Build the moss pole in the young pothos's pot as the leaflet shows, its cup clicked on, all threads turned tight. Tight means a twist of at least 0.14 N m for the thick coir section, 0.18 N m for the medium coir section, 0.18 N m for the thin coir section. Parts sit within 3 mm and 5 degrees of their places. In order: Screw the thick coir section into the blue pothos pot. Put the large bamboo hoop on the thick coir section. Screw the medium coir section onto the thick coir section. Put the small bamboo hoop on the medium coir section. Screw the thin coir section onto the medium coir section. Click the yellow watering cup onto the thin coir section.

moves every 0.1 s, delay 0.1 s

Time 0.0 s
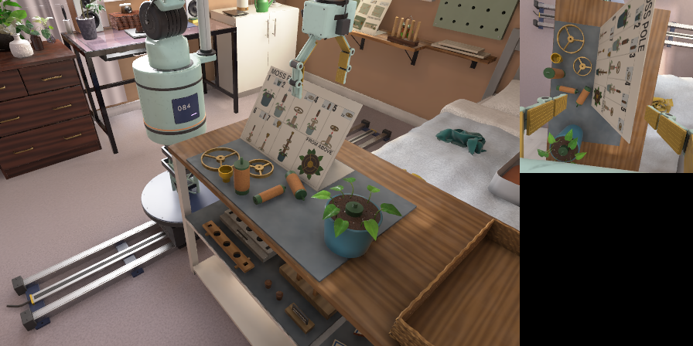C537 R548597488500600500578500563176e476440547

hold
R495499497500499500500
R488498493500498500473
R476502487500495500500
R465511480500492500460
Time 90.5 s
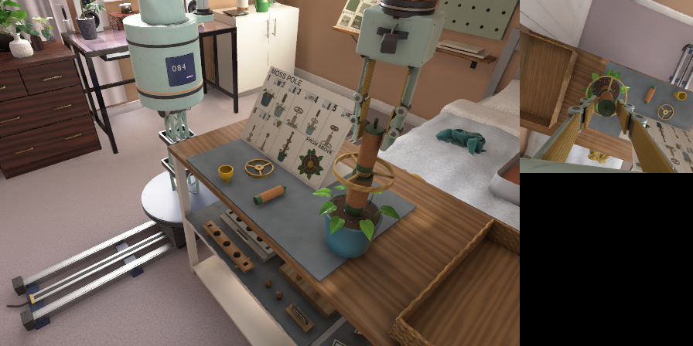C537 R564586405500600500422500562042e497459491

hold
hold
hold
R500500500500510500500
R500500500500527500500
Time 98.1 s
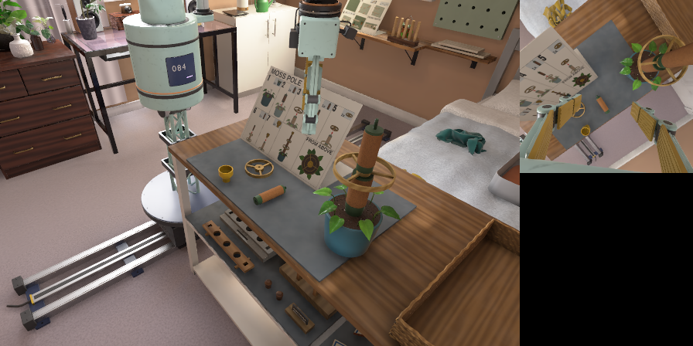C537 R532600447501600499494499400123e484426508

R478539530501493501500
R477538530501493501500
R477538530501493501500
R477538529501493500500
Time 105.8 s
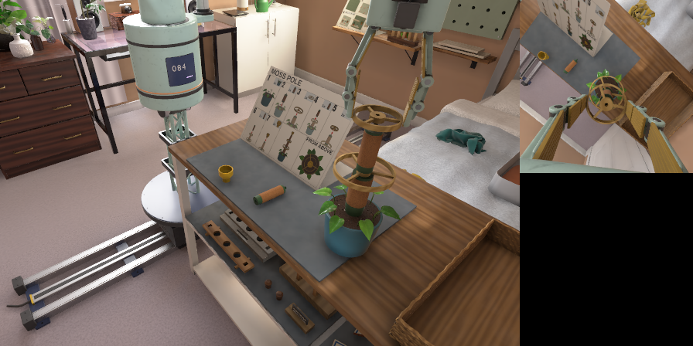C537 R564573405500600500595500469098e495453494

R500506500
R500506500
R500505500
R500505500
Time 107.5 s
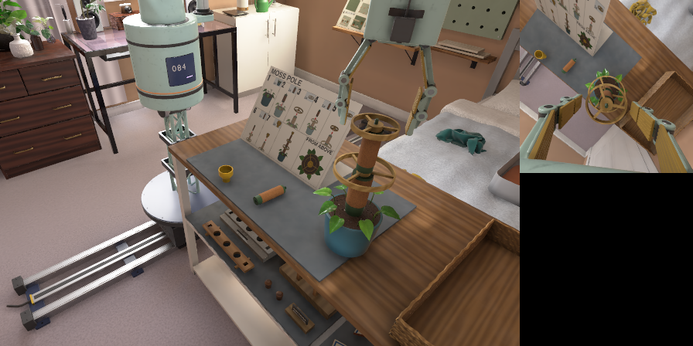C537 R564578405500600500595500470120e495454493

R494479509500493501494
R484475522499485503500
R476477534499478505481
R472483540499474506500
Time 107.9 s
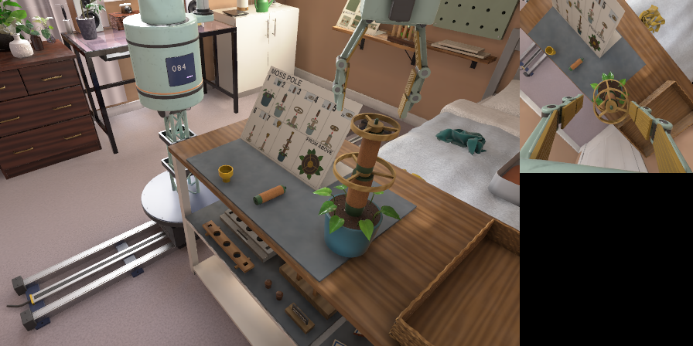C537 R558568413497600498599503489105e492441500

R472498540500471508482
R473514538501468509500
R477527534502467510482
R480536529503467511500
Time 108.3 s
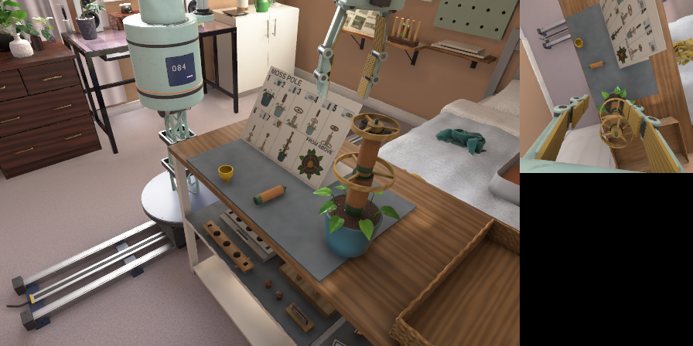C537 R547573429489599494593513534078e490429511

R483540523503467511484
R485542520504467511500
R487542518504467511487
R489542517505467511500
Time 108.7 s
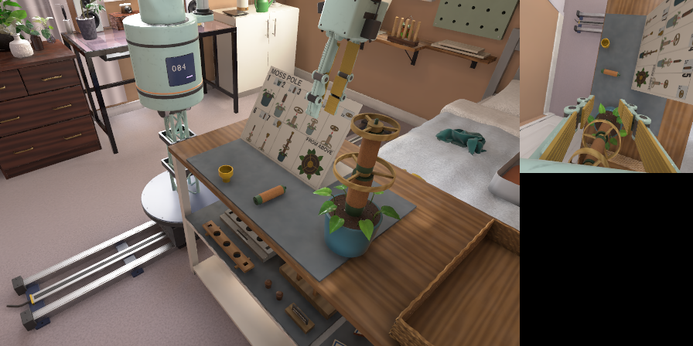C537 R541590438478597490563522575053e496433512

R490543515506468511500
R490543515506468511500
R490545514507468512500
R489545514507469512500
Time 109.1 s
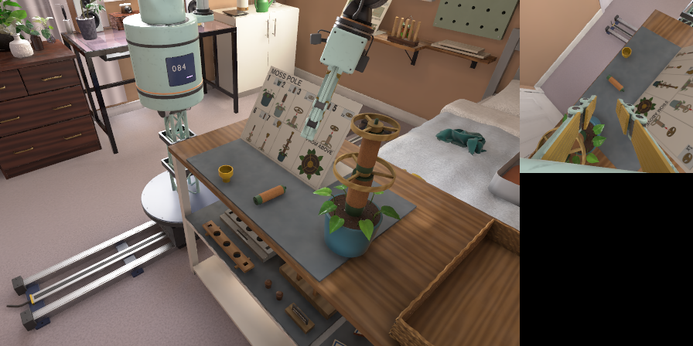C537 R537608444468594487517519597052e505443511

R490546513508469512500
R489548514509470512500
R489548514509472511500
R489549514509474510500
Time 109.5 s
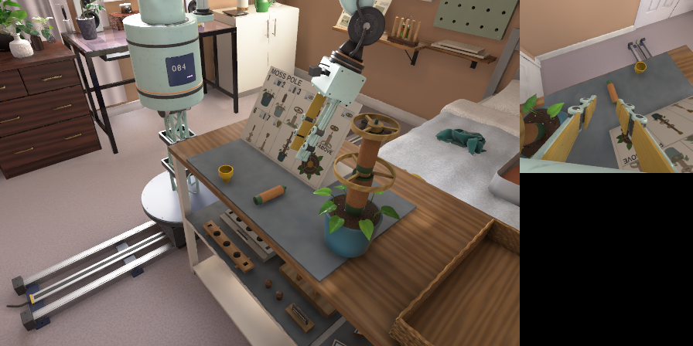C537 R532629450459590483471505595052e515457510

R488545512508477509500
R489541510507481508500
R491532506505486506500
R493521503503492503500
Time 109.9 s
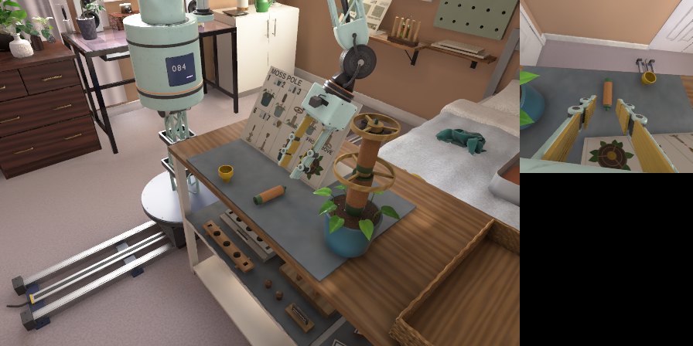C537 R528646454453586480445489583052e522471508

R496510501501496501500
R498504500
hold
hold
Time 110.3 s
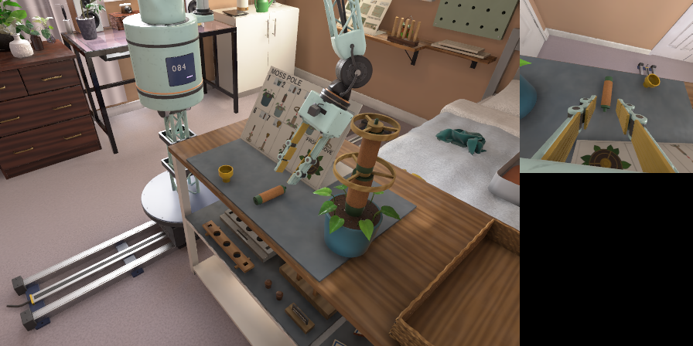C537 R526649454453586479442488581052e523473508

R500499500
hold
R500501500
R497506499
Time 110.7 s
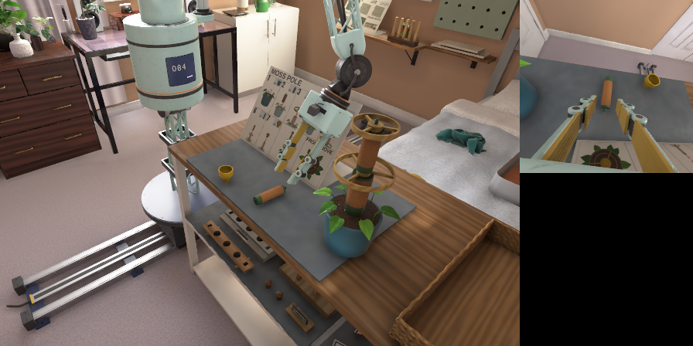C537 R526649454453586479442488581052e523473508

R494512497
R491517496
R489520495
R488521496
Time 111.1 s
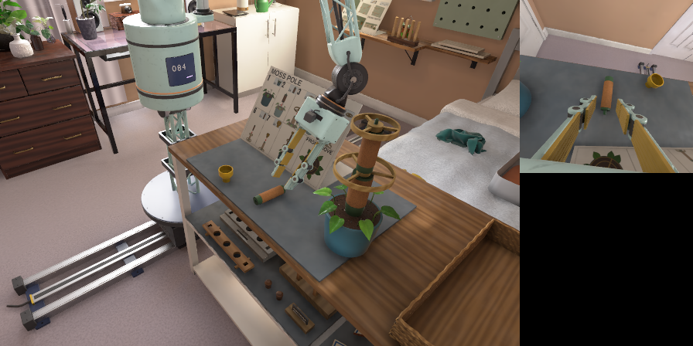C537 R523655453453586480443488581052e523478505

R490519496
R493513497
R496508498
R498503499
